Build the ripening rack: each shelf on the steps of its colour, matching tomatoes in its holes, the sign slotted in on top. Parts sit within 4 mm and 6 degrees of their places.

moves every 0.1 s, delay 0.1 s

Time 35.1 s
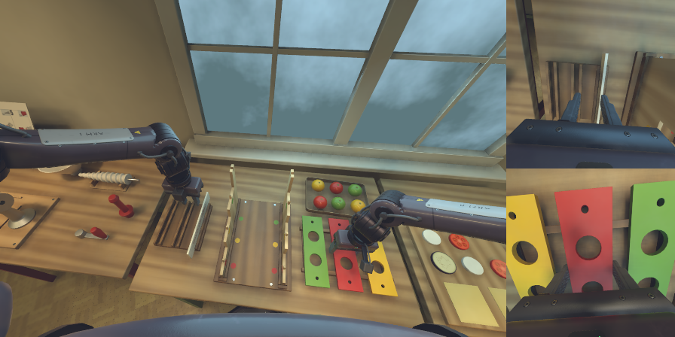C551 R578680304500600500401500511073e622562268 L445656339500600500599500487036e399548295 E500550

hold
hold
hold
hold
hold
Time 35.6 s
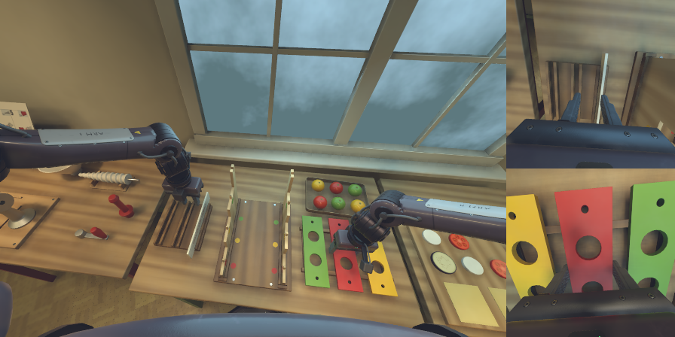C551 R578680304500600500401500511073e622562268 L445656339500600500599500487036e399548295 E500550

R500492499
R499483498
R494473496500496500500
R486465493500490500500
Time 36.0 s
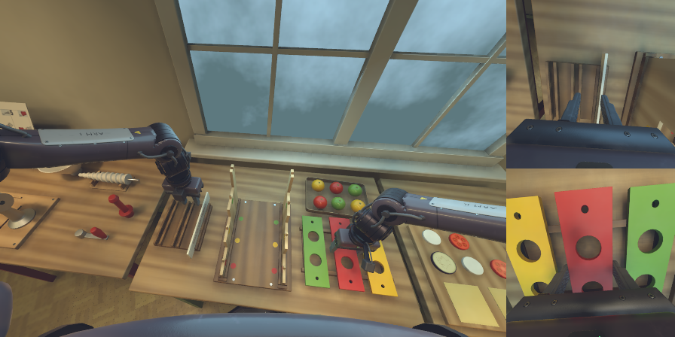C551 R577675303500600500400500510073e624560265 L445656339500600500599500487036e399548294 E500550

R477461489500485500500
R471463485500480499500
R468466484500478499500e494490515
R467470484500477500500e492489519
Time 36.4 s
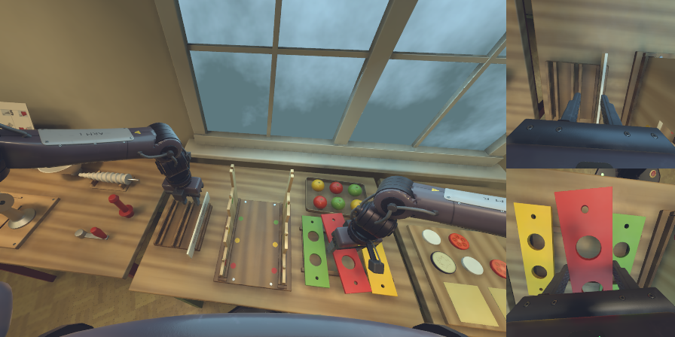C550 R567659299500600500401500484073e624556267 L445656339500600500599500487036e399548295 E500550

R467475484500477500500
R467479484499478500500
R467484484499478500500
R467490484500478500500
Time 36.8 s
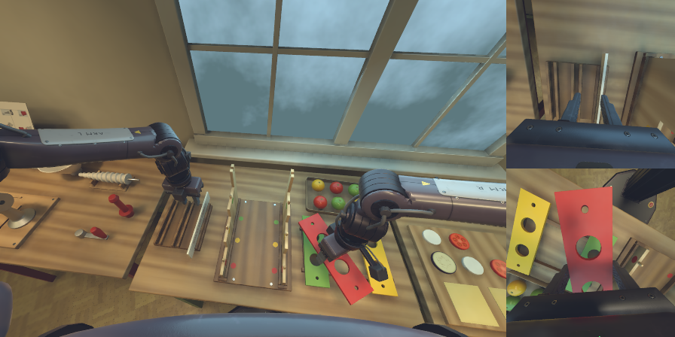C551 R554649293500600500411500454073e620553274 L446656339500600500599500487036e399548295 E500550

R467496484500478500500
R466500485500477501500e470500534
R466504486500477501500
R465508488500478500500
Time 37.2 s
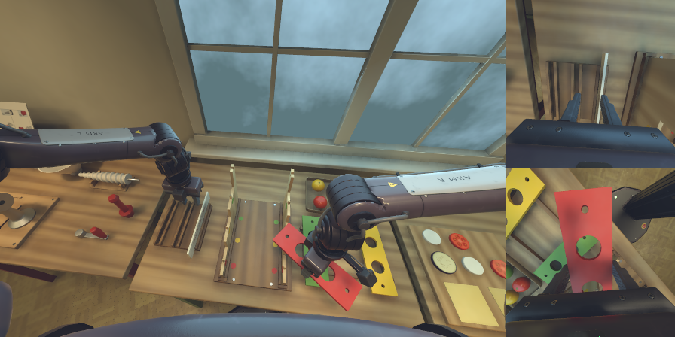C551 R540647286500600500432500426073e608553289 L446656339500600500599500487036e399548295 E500550

R464511490500478500500
R462512492500478501500e455508525
R459514498500479501500e448499524 Le502497503
R457516505500480500500e447499519
